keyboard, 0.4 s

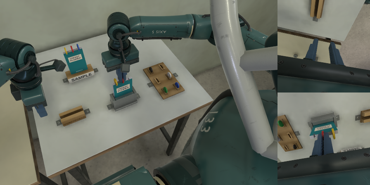R -51 536 457, -1 100 -2, -89 -1 -45, 4. L -284 508 309, -10 99 -4, 45 1 -89, 30. Base. Camera 1492, 1 81 59, 100 -2 0

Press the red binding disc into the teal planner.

R> d1 r5 x4
